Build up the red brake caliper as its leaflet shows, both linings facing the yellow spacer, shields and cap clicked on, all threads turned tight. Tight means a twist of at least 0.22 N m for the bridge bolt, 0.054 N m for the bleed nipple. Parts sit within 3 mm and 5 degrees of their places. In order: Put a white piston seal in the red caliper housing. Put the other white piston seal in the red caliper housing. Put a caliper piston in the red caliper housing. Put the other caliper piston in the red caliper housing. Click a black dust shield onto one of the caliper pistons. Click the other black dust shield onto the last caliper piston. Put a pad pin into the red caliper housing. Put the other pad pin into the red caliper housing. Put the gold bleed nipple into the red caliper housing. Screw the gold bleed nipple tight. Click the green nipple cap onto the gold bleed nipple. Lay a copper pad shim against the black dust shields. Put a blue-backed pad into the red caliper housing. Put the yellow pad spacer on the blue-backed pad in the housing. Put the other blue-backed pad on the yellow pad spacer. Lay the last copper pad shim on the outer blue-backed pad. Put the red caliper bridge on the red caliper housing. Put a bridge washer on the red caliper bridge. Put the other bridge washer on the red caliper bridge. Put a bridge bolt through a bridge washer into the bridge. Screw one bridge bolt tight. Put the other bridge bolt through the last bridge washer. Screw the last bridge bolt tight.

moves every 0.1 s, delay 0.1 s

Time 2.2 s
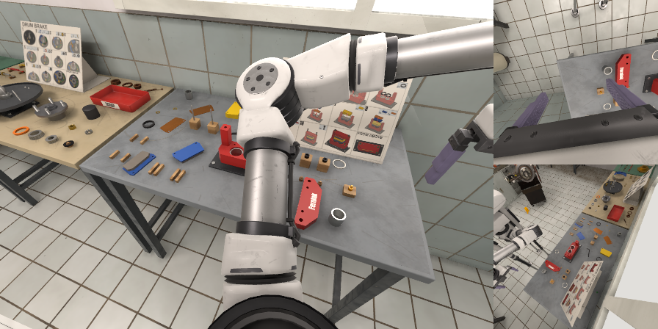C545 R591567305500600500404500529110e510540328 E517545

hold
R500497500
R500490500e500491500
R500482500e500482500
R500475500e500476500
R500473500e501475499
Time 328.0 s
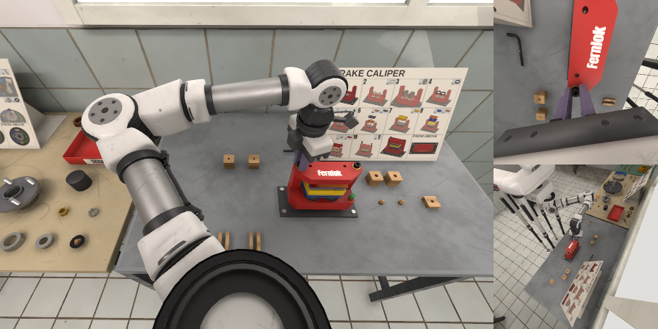C552 R535611337501600500533500406015e447563321 E497552

R499500500500564500500e500499500
R499500500500564499500
R499500500500563500500
R499500500500563500500e501497500
R500500500500563500500e500491499
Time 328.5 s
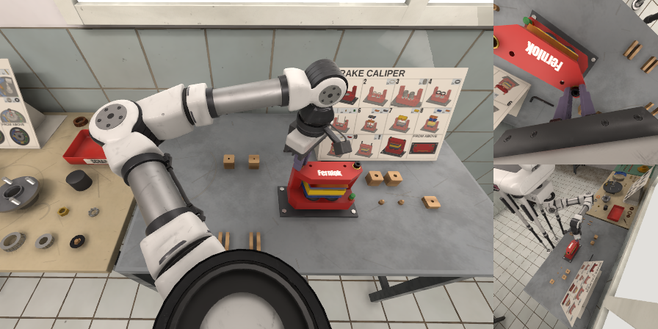C552 R535611337501600500430500429015e448567322 E497552

R500500500500563500500
R500500500500561500500
R500500500499541500500
R500500500499518500500
hold
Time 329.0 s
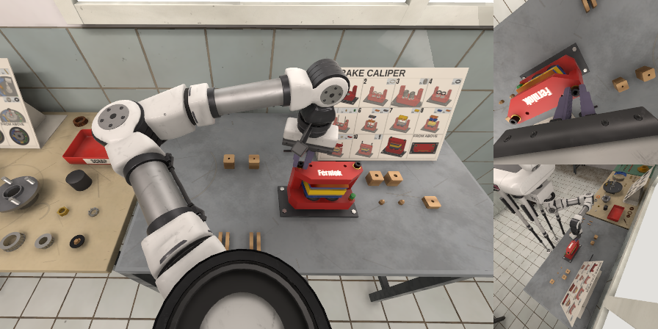C552 R535611337500600499405500531015e448567322 E497552

hold
R499500500500507500500e499491498
R499500500500513500500e499485497
R499500500500517500500
R499500500500517500500
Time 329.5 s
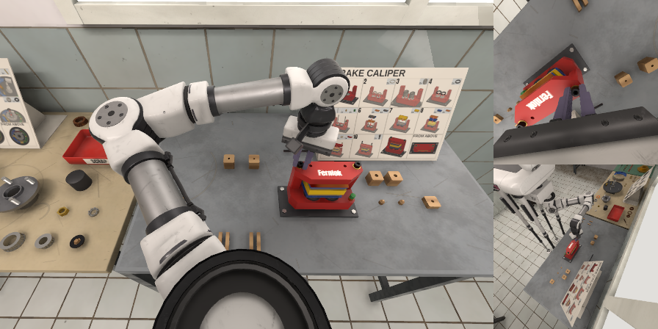C552 R535611337499600499409500542015e448564321 E497552

R500500500500513500500
R500500500500498500500
hold
hold
hold
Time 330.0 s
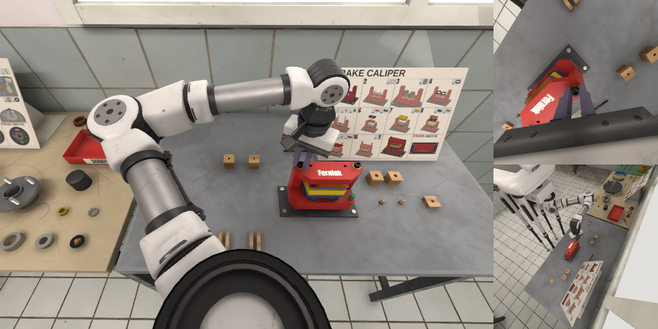C552 R535611337500600499414500551015e448564321 E497552

hold
R499500500500511500500
R499500501500523500500
R499500501500528500500
R499500501500525500513
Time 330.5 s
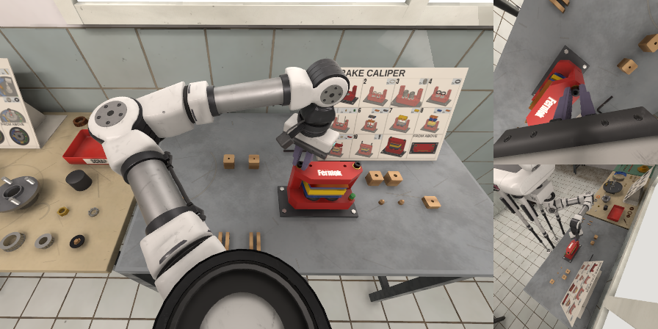C552 R535611337500600499425500566015e448565321 E497552

R499500501500516500500
hold
hold
hold
hold
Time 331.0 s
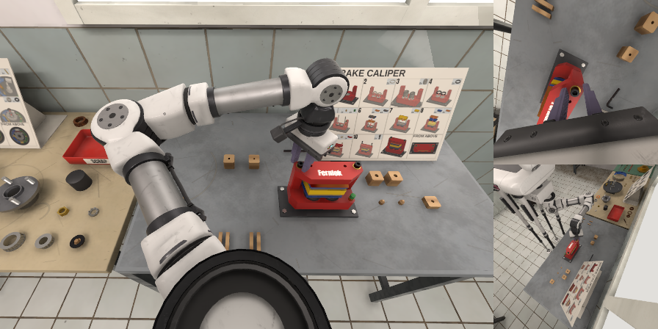C552 R535611337500600499438500579028e448566322 E497552

R501499500500501500500
R501493500
R500487501500499500496
R496486507500494500500
R492489515500488501500
R487495527500475501500
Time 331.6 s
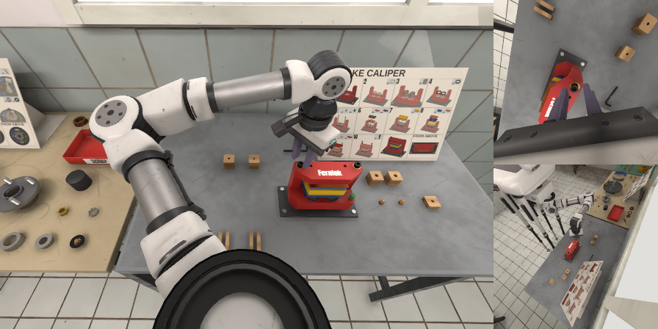C552 R535607338500600499438500579028e448564322 E497552

R484500534501465500500
R482503537501463500500
R484503534501468500500
R490502521500480500500
R496501508
